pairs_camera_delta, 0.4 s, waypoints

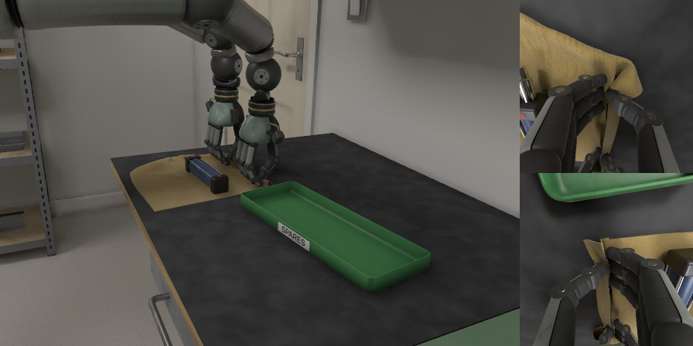R -3 7 1081, -5 94 35, -86 14 -49, 2, tips 0 -8 145, 23 9 147, 0 12 148, -23 8 147. L -87 -43 1210, -3 94 35, 86 -15 48, 1, tips 0 10 145, 23 -8 147, 0 -9 148, -23 -8 147. Base. Camera 407, 2 -94 -35

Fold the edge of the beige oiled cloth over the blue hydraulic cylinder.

R: position x=-4 y=-10 z=-6 rotation rx=+0.5 ry=+0.3 rz=-0.8 grip=-2 thumb thumb_x=+0 thumb_y=+5 thumb_z=-1 index index_x=+0 index_y=-5 index_z=-1 middle middle_x=+0 middle_y=-6 middle_z=-1 ring ring_x=+0 ring_y=-5 ring_z=-1 | L: position x=-3 y=-10 z=-6 rotation rx=+0.5 ry=+0.3 rz=-0.9 grip=-1 thumb thumb_x=+0 thumb_y=-2 thumb_z=-1 index index_x=+0 index_y=+9 index_z=+0 middle middle_x=+0 middle_y=+4 middle_z=-1 ring ring_x=+0 ring_y=+8 ring_z=+0 | base forward=+0 left=+0 turn_left=+0.0
